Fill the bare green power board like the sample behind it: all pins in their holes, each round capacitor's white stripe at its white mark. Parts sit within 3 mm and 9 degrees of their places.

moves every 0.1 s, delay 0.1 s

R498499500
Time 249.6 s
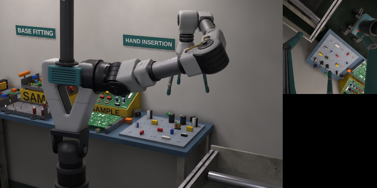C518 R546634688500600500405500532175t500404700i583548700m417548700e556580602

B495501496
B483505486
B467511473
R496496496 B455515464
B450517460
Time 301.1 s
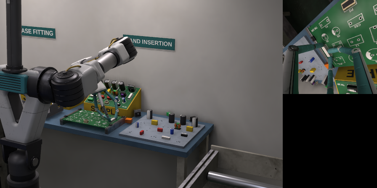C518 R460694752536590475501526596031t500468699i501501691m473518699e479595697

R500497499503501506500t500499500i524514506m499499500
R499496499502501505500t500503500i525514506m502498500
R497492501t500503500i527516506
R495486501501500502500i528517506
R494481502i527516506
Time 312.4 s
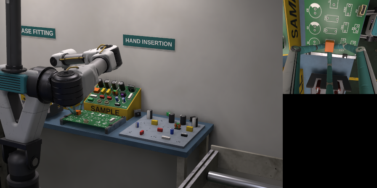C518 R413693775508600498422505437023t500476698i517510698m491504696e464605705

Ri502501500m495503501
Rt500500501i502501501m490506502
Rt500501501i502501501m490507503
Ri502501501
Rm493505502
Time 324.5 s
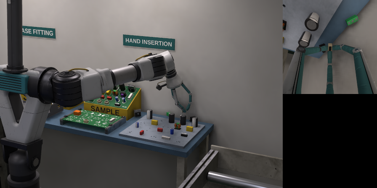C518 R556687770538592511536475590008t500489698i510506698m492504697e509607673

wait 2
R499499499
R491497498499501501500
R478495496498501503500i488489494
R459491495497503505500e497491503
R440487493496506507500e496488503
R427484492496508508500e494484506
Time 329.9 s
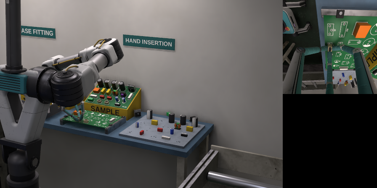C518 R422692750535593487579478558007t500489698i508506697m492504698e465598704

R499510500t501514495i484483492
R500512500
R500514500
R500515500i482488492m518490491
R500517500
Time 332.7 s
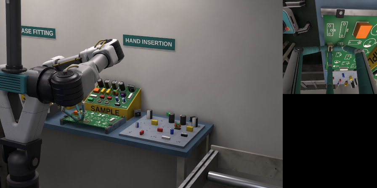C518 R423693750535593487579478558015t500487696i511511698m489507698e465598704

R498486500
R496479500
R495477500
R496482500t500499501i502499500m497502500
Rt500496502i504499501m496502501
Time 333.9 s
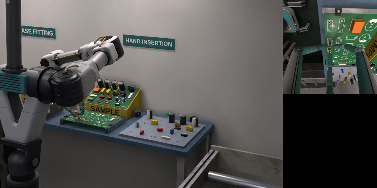C518 R422685750535593487579478558026t500480699i517510699m483510700e465594703

R484499504507499514500t500498500i502501500
R483502506507500516500
R488508506505500513500e518509494
R492514504503500508500
R496512501
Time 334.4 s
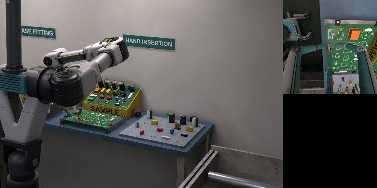C518 R416686753521598494581486557036t500476699i521512699m479512700e472596701

R497508500
hold
hold
hold
hold
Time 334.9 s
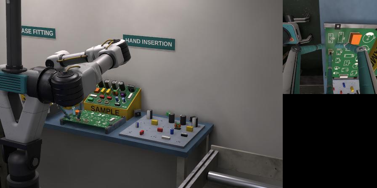C518 R415690753518598495581488557036t500476699i521512699m479512700e473598701

R499500499
R499501499
R499503499
R499504500
R499504500
R499504500
R499505499m501500500
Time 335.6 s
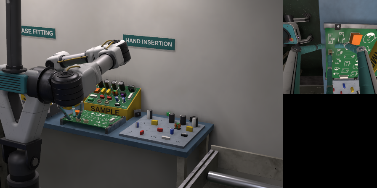C518 R415691753518598496581488557036t500476699i521512699m478512699e473598701

R499506499
R498507499
R498508499
R498509500m502501502
R499510500
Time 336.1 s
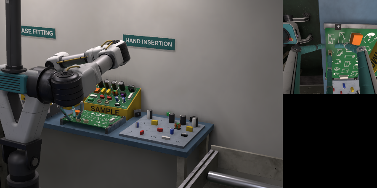C518 R415691753519598495581487557036t500476699i521512699m477512698e472599701

R499511499m503501503
R499500501500500500500
R499500500500500501500m504501503
Rm503501503
hold
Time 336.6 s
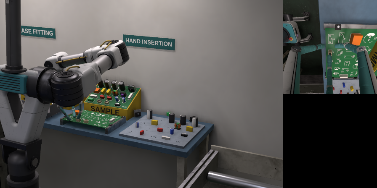C518 R415691753519598495581487557036t500476699i521512699m478512700e471599702

hold
Rm503502501
hold
R499497499
R499490499
R499483499m503502500
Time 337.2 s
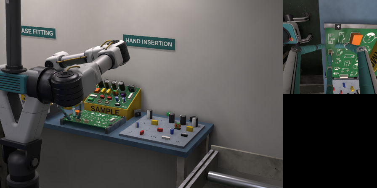C518 R415691753519598495581487557035t500476699i521512699m479512701e472599701

R499477499501500501500
R498480499m500500499
Rm498499499
Rm497499499
hold
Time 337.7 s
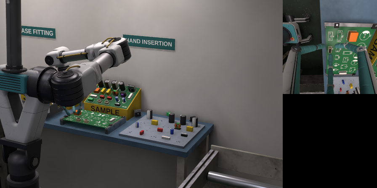C518 R415684753518598496581488557035t500476699i521512699m481513700e473596700

R499498500
hold
Rt500499500i501500500
R508499500499501500500t500497500i503501500m498501500
R521498502499503500500
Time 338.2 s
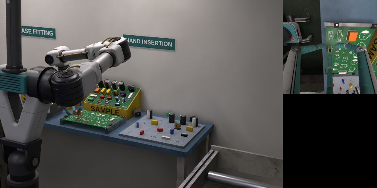C518 R415684753518598496581488557036t500475699i521512699m479512700e473595700

R542497505498508501500
R560496507498513501500e533501482
R574495509497518501500e536500479
R581495509497521501500e535500478
R583495510497524501500e532502479
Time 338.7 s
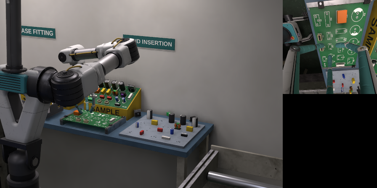C518 R434683755515598491589490545041t500473699i524513699m477513700e482595695

R584496511498527500500e528504481
R584497511498530499500e523506484
R584499512499534498500e518508488
R583502513500538497500e513508491
R581506516501542497500
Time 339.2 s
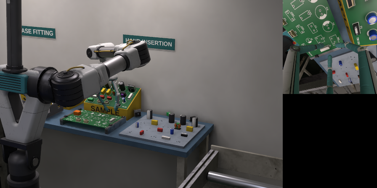C518 R467682759510598483599492509041t500473699i524513699m477513700e493596688

R573509517502541496500
R560511517503536496500
R541509513503526496500
R522505508
R509501504502507498500
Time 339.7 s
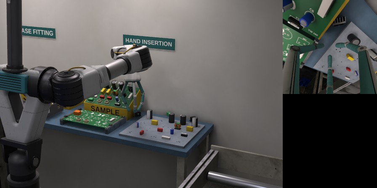C518 R491686765505598482592488461041t500473699i524513699m477513700e495601687

hold
hold
hold
R501498499
R512495497502499499500
R527490494504499498500
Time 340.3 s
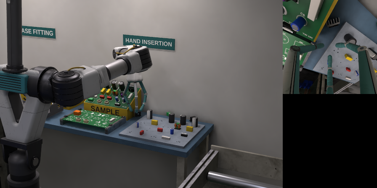C518 R493686766505598483590488458041t500473699i524513699m477513700e495602687

R547485491509502496500e527491473
R564480488514506494500e537487460
R574478485518510494500e544489447
R579479483522513494500e546491441
R581482482524518496500
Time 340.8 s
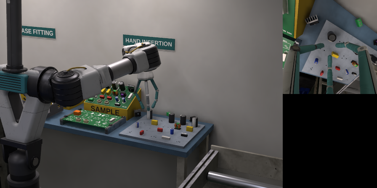C518 R511681764510599494587489453041t500473699i524513699m477513700e505598676

R581486482526522499500
R582494483526525502500
R582504485525527505500e527518447
R579516489522527507500
R573524493519526509500
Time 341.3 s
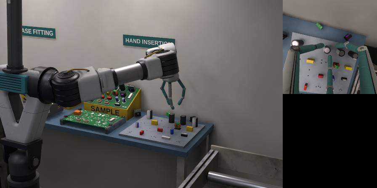C518 R543678760513596523570508429041t500473699i524513699m477513700e521600651

R556528498514521508500
R537526501510515506500
R519517502
R507509501503504501500
hold
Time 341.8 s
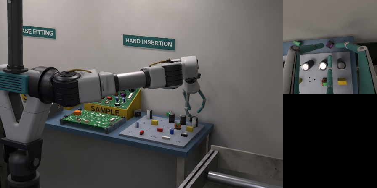C518 R564687760512592538548528417041t500473699i524513699m477513700e524608646

hold
hold
hold
R497503502
R497509505
R498515508
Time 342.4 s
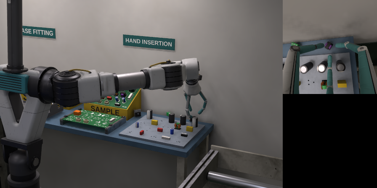C518 R565689760512591538546529416041t500473699i524513699m477513700e524609646

R499518509
R500517508
R499513506
R499508503
hold
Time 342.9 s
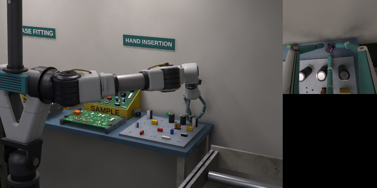C518 R565696764512592538546529416041t500473699i524513699m477513700e522612651

R499500500
hold
hold
Rt500502500i498499500m502499500
Rt500505500i496498500m504498500
Ri496498500
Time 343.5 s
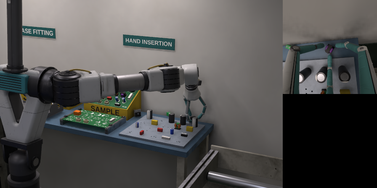C518 R565696764512592538546529416039t500474699i523513699m478512699e522613651

Rt500505500i496498500m504498500
Rt500505500i496498500m504498500
Rt500505500i496498500m504498500
Rt500505500i496498500m504498500
Rt500499500i496498500m499500500
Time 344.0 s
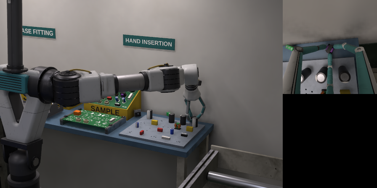C518 R565696764512592538546529416026t500481700i517510699m483510700e522613651

Rt500502499i499499499m502498499
Rt500512496i487492495m514491495
Rt500521493i478487491m525486490
Rt500520493i477486491m525486490
Rt500520493i478486490m524484489
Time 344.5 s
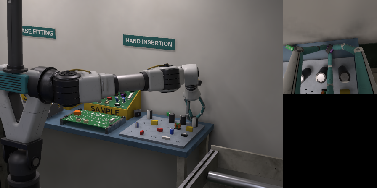C518 R565696764512591539546529416017t500486698i513508699m487509699e522613651

Rt500516494m519487491
R498499500t500518493i475485488m523485489
R498495500t500521492i472483486m526483487
R498490500t500523491i469481484m529481485
R498481500t500520493i473483487m525483488e499491501
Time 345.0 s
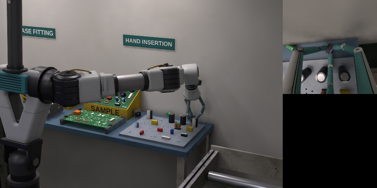C518 R565696764512592538546529416016t500487697i512508699m488509698e522613651

R498473499t500515495i479486490m519486491
R498471499
R499474499
R499482499
hold
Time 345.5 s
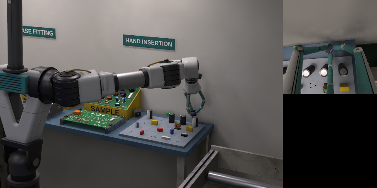C518 R565687764512591538546529416016t500486697i512508699m488509698e522608650

hold
hold
hold
R484493499498493499500
R469487499495486498500
R448480499491474496500
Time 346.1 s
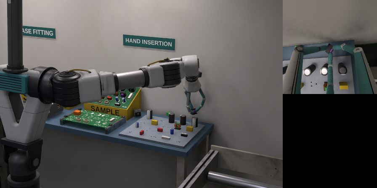C518 R565685764512592538547529417016t500486697i512508699m488509698e522607650

R433474498488464495500e495482507
R422472498487457496500e493480511
R417474497487454497500
R414479496487451498500t500518494i476483487m522483489
R414485494487449499500t500520492i472481485m525481487
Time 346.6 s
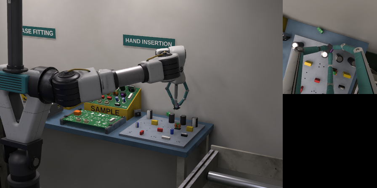C518 R540677763502596528581515443016t500486697i512508699m488509698e521601652

R414491492489448500500t500523491i469479483m528480485e488492523
R414496490490447501500t500520492i473481485m525482487
R413502489491447503500t500518494i475483487m522483489
R413506489492447505500t500515495i479485489m518485491
R413510491494447507500
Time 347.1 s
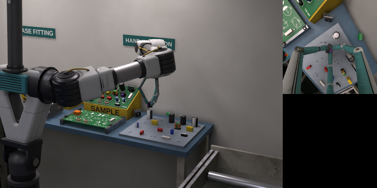C518 R507674759489599510599510506016t500486697i513507698m488509698e517598659

R413511494495448509500e480512534
R413513497497449511500i479485490e477515536
R415515500498450513500e473517539
R422517501500454514500
R433517502501460513500
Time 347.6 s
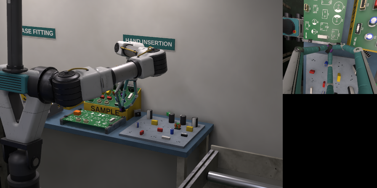C518 R473679756477597492571522567015t500486698i512507698m488508698e509602672

R454518501501472510500
R473518500
R488513499
hold
hold
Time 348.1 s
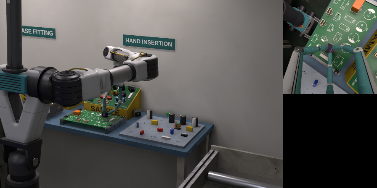C518 R455686756470594482539529587015t500486698i512507698m488508698e503609681

hold
hold
Rt501515495m518487492
R499499500502501498500
R499499500503501497500
R500499500
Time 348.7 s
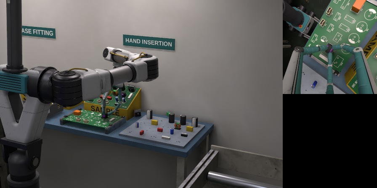C518 R455687756471594483539528588015t500486698i512507698m488508698e503609681

R499500500
R500501500
R499502500
R499503499
R499504499
